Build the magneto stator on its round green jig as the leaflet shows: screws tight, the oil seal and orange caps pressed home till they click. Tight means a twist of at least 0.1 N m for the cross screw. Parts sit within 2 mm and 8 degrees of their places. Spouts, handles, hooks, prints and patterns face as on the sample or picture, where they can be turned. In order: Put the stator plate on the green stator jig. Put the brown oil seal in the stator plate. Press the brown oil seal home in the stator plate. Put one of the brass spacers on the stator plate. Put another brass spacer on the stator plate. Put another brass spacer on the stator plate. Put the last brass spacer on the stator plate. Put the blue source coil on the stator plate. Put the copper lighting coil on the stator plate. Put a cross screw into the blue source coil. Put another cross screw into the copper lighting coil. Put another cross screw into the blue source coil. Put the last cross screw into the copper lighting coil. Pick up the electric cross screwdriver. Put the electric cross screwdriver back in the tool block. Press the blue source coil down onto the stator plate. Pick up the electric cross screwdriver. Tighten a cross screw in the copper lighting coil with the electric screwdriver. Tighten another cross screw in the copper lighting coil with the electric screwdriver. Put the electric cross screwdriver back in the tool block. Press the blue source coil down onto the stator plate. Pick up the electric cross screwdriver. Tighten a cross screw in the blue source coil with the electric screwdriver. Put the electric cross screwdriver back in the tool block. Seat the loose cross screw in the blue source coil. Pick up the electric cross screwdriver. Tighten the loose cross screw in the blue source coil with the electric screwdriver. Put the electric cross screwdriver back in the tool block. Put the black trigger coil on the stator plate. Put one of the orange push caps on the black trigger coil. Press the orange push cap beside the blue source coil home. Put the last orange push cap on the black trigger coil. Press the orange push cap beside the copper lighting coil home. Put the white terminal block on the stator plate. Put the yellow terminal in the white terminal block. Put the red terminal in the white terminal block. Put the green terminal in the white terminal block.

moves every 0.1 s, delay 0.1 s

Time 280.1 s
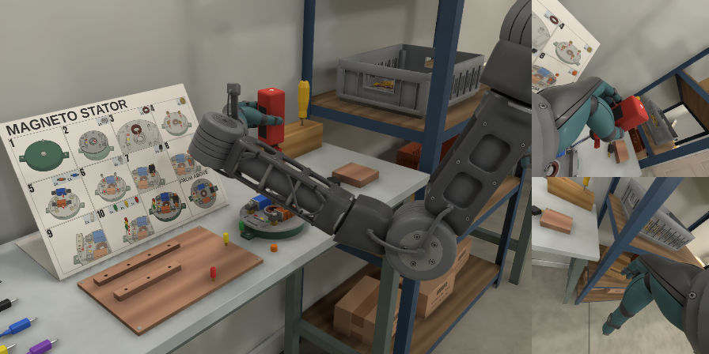C525 R634606517500600500474500597096t515488623i521606624m504606625r487607622e725544525 L499576495578510561562491422034t502478623i525430626m505428626r488425622e555601415

hold
hold
hold
Lt512455480r500506499
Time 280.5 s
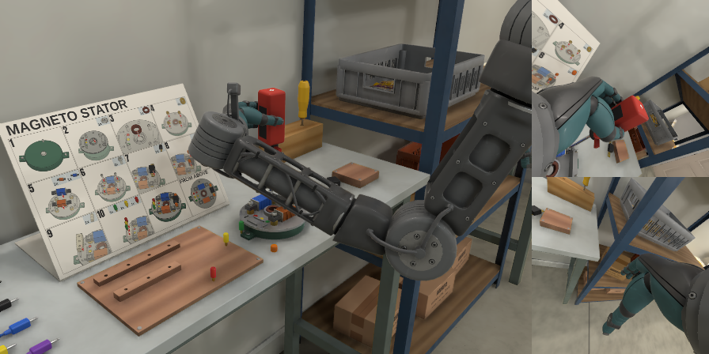C525 R634606517500600500474500597096t515488623i521606624m504606625r487607622e725544525 L499576495578510561562491422034t502478622i525430626m505428626r487425623e555601415

hold
hold
hold
hold
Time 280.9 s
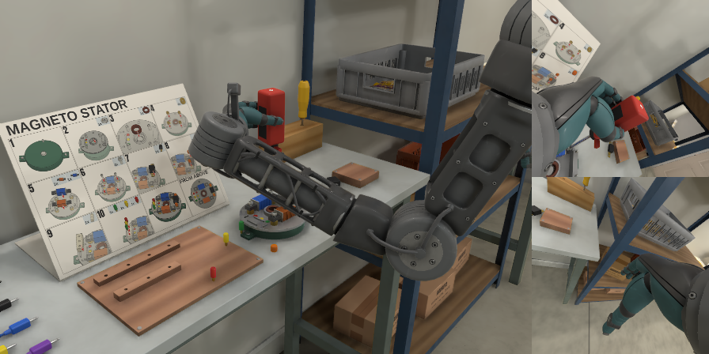C525 R634606517500600500474500597096t515488623i521606624m504606625r487607622e725544525 L499576495578510561562491422034t502478622i525430626m505428626r487425623e555601415

hold
hold
hold
L501500500
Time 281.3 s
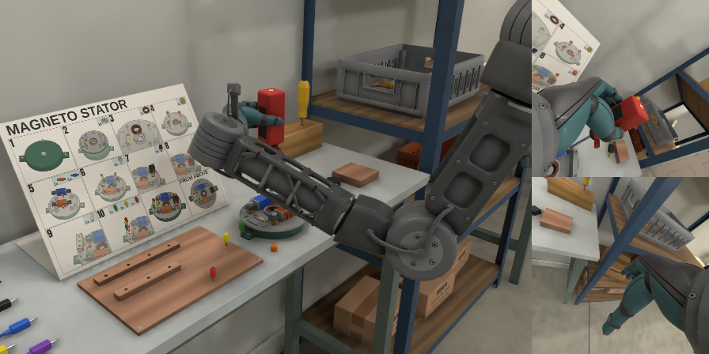C525 R634606517500600500474500597096t515488623i521606624m504606625r487607622e725544525 L499576495578510561562491422034t502478622i525430626m505428626r487425623e555601415

L501499500
L501498500
hold
hold
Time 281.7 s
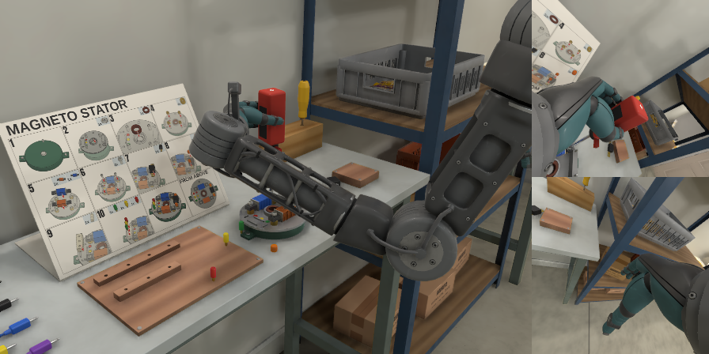C525 R634606517500600500474500597096t515488623i521606624m504606625r487607622e725544525 L499576495578510561562491422034t501478622i524430626m505428626r487425623e555601415

hold
hold
hold
Lt512456481i496524492m499514496
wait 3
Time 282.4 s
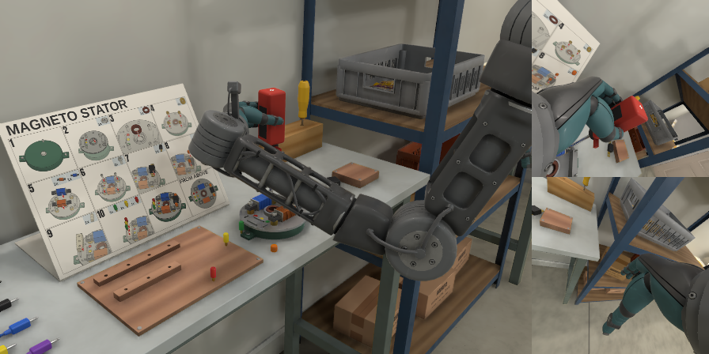C525 R634606517500600500474500597096t515488623i521606624m504606625r487607622e725544525 L499575495578510561562491422034t500478622i522430626m504427626r487425623e555601415

hold
hold
hold
hold
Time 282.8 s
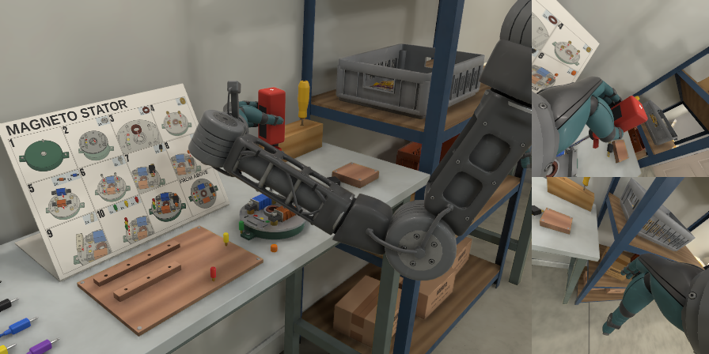C525 R634606517500600500474500597096t515488623i521606624m504606625r487607622e725544525 L499575495579510561562491422034t500478622i522430626m504427626r487425623e555601415

hold
L500500500
hold
hold
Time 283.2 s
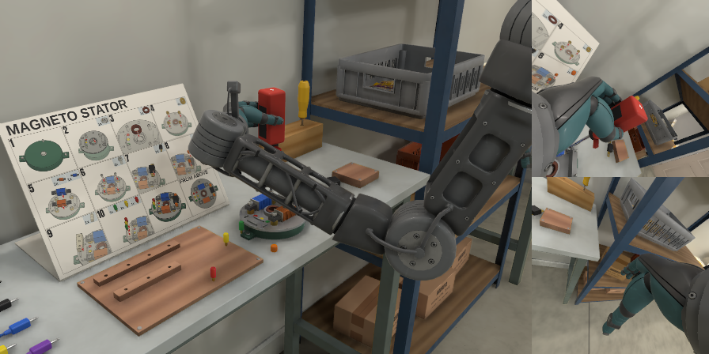C525 R634606517500600500474500597096t515488623i521606624m504606625r487607622e725544525 L499575495579510561562491422034t500478622i522430626m504427626r487425623e555601415

hold
hold
hold
hold
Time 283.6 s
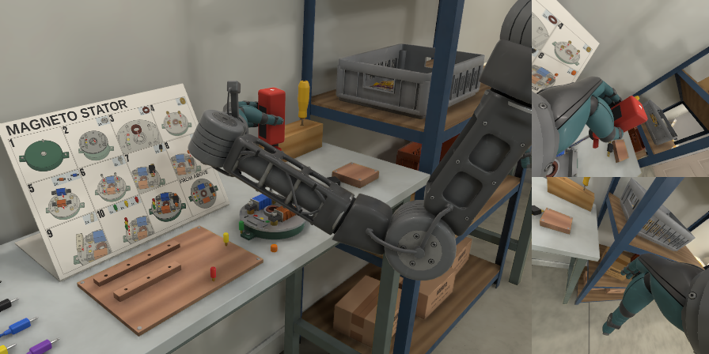C525 R634606517500600500474500597096t515488623i521606624m504606625r487607622e725544525 L499575495579510561562491422034t500478622i522430626m504427626r487425623e555601415

hold
hold
hold
hold
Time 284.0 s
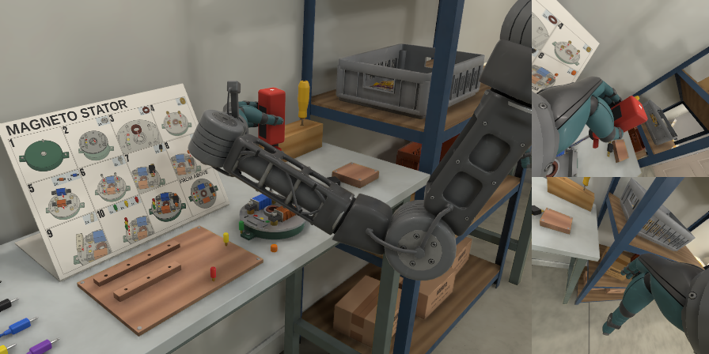C525 R634606517500600500474500597096t515488623i521606624m504606625r487607622e725544525 L499575495579510561562491422034t500478622i522430626m504427626r487425623e555601415

hold
hold
Lt514455481i498525492r501507499
hold
